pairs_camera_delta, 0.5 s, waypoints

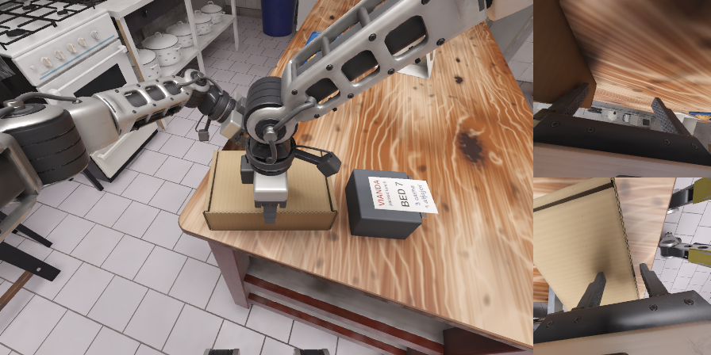R 6 44 463, 0 59 81, -1 81 -59, 60. L 4 -100 619, 77 40 50, 1 -78 62, 110. Base. Head 0 52. Camera 473, 0 -62 -78

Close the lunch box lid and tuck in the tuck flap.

R: position x=+14 y=-19 z=-16 rotation rx=-1.0 ry=-3.0 rz=-1.5 grip=-1 | L: position x=-22 y=-18 z=-14 grip=+1 | base forward=+0 left=+0 turn_left=+0.0 | head pan=+0.0 tilt=-0.1
